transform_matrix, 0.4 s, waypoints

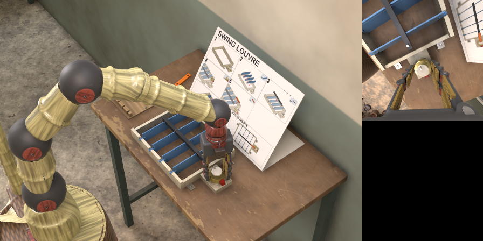R 540 -116 48, 0 -1 -100, 96 -27 1, 48. Base. Camera -43 -1093 1551, 29 61 -74, 88 -47 -4
matrix: 0.274 0.962 0.003 0.540 0.962 -0.274 -0.009 -0.116 -0.007 0.006 -1.000 0.048; gripper: 0.048
base: 0.000 0.000 0.000

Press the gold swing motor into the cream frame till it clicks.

matrix: 0.276 0.961 0.002 0.540 0.961 -0.276 -0.007 -0.116 -0.007 0.004 -1.000 0.048; gripper: 0.064
